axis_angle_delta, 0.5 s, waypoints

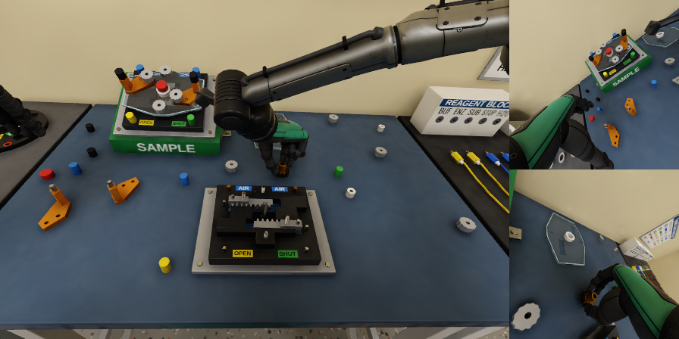R 535 -200 27, -9 -16 -98, 52 -85 9, 22, tips 15 29 124, 24 65 125, 6 67 125, -10 42 57, -22 41 52. L 497 205 154, 0 0 -100, -99 17 0, 96, tips 15 12 123, 21 -106 124, 4 -106 125, -13 -107 122, -28 -104 102. Base. Head -16 32. Camera 175 -24 380, 69 -23 -69, -26 -96 6

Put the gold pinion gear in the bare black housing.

right position: 0.0 0.0 1.5; gripper: 2.5; thumb: 0.0 -0.2 0.0; index: 0.0 0.1 0.0; ring: 0.0 -0.3 0.7; little: 0.0 -0.1 0.6
left position: 0.0 0.0 0.0; thumb: 0.0 0.0 0.0; middle: 0.0 0.0 0.0
head: -0.2 -0.1
